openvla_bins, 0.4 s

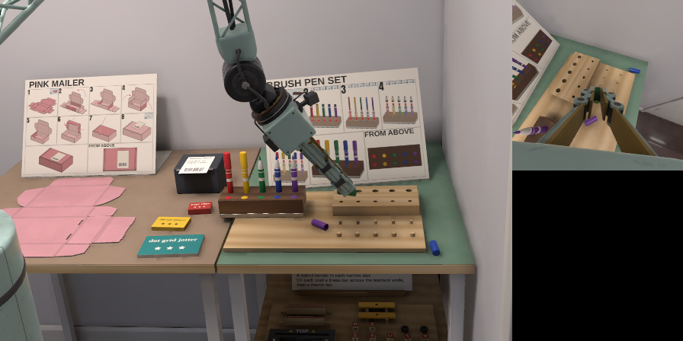R 192 27 1521, 64 65 41, 12 44 -89, 15. Base. Camera 1519, -9 -92 -38

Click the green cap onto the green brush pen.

111 80 121 126 72 164 0 128 128 128
